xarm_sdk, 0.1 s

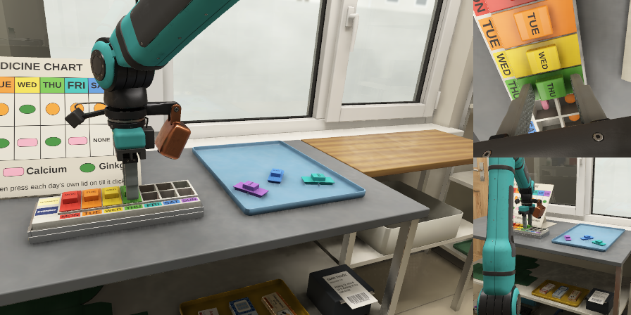R 708 201 54, 0 0 -100, 99 -12 0, 44. Camera 109 324 331, 81 -48 -34, -49 -87 5
arm.set_servo_cartesian([708.4, 200.6, 53.7, 179.9, 0.0, 83.0])
arm.set_gripper_position(339)

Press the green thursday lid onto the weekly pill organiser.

arm.set_servo_cartesian([708.0, 200.3, 54.3, 179.7, 0.0, 83.0])
